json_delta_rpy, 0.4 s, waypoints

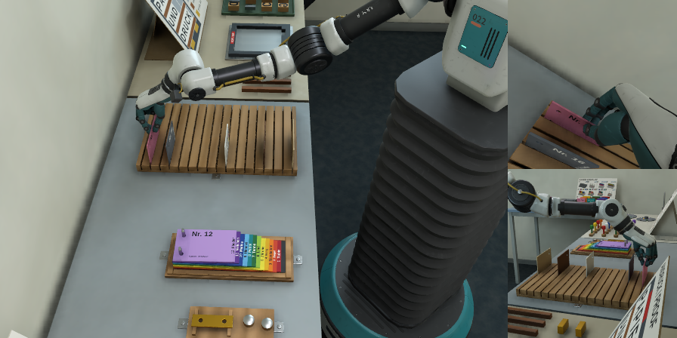R 572 -583 896, 12 4 -99, 76 -64 7, 0, tips 15 39 125, 23 54 126, 6 54 125, -10 41 65, -21 39 59. Base. Camera 976 411 1853, -41 -54 -74, -79 61 0

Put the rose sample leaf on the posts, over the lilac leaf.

{"arm": {"position": {"x": 0.5, "y": 0.3, "z": 15.4}, "rotation": {"roll": 0.0, "pitch": 0.0, "yaw": -0.1}, "thumb": {"thumb_x": 2.0, "thumb_y": 21.0, "thumb_z": -8.5}, "index": {"index_x": -1.7, "index_y": -8.2, "index_z": -3.8}, "middle": {"middle_x": -0.5, "middle_y": -10.0, "middle_z": -5.1}, "ring": {"ring_x": 0.0, "ring_y": 0.0, "ring_z": -4.3}, "little": {"little_x": 0.9, "little_y": 0.0, "little_z": -3.6}}}
